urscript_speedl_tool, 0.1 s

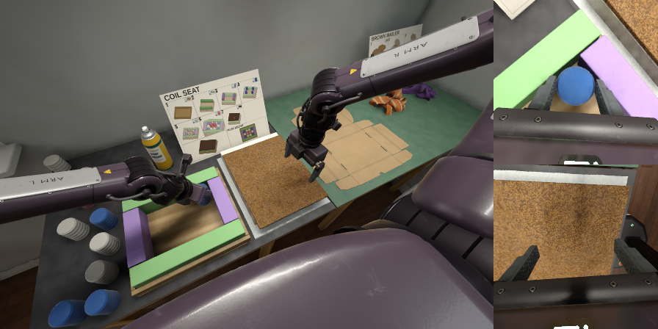R 175 518 372, 0 100 -1, 54 0 -84, 110. L -165 598 325, 16 88 45, 94 0 -33, 56. Base. Head -25 54. Camera 692, 0 81 59, 100 0 0

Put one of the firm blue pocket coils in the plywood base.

speedl(in_tool([-0.002, 0.004, -0.002, 0.00, 0.00, 0.00]), a=5) # right
rq_move(0) # right
speedl(in_tool([0.008, 0.002, 0.019, 0.00, 0.00, 0.00]), a=5) # left
rq_move(139) # left
set_base([0.000, 0.000, 0.00])
set_head([0.00, 0.00])
